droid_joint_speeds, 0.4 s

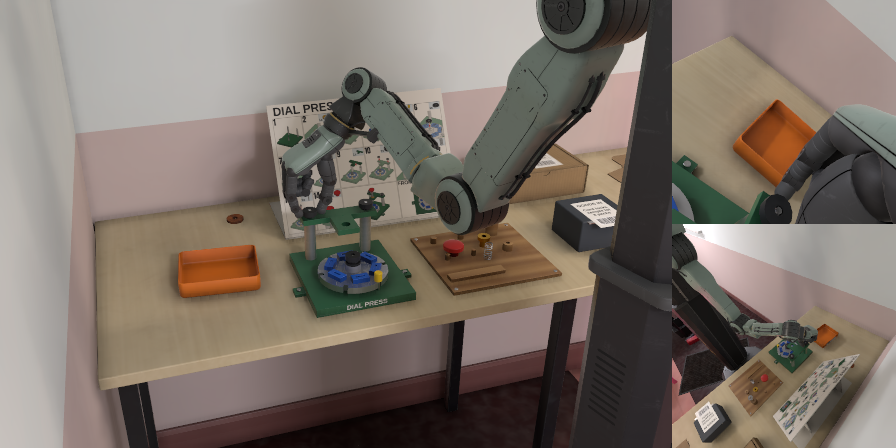R joints 0 24 91 36 -101 -64, 640 126 914, 1 0 -100, 26 97 0, 14, tips 19 32 149, 21 77 151, 8 52 90, -13 48 80. Torso joints 678. Base. Camera -532 768 1588, 76 -46 -47, -52 -85 -1

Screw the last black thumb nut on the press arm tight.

[0.00, 0.00, 0.00, 0.00, 0.00, 0.00, 1.00, 0.005, 0.033, -0.009, 0.006, -0.038, -0.012, 0.000, -0.001, -0.003, 0.000, 0.001, -0.004, 0.000, 0.000, 0.000, 0.000]
